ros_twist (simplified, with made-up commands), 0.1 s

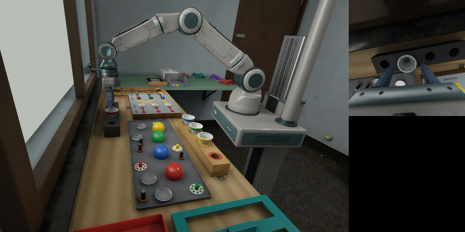R 702 1 119, 0 -1 -100, 9 -100 1, 70. Camera 525 828 408, -13 -91 -39, -99 11 8

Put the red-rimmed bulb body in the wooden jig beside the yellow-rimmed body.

twist: {linear: {x: -0.005, y: 0.001, z: -0.056}, angular: {x: 0.00, y: 0.00, z: 0.00}}
gripper: {position: 0.070}
